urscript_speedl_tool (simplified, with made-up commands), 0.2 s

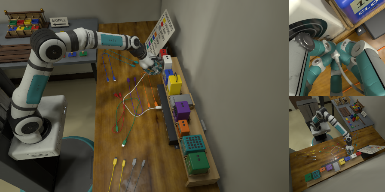R 84 801 833, 58 82 4, -81 58 -7, 6, tips 0 -17 143, 11 -4 147, 6 6 145, -6 6 145, -12 -3 146. Base. Camera 906, 1 78 63, 100 -1 0

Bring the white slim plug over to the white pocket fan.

speedl(in_tool([-0.004, -0.010, 0.009, 0.00, 0.00, 0.00]), a=5)
rq_move(249)
set_thumb([0.000, 0.000, 0.000])
set_index([-0.002, 0.005, -0.006])
set_middle([0.000, 0.000, 0.000])
set_ring([0.005, -0.001, -0.001])
set_little([0.000, 0.000, 0.000])
set_base([0.000, 0.000, 0.00])
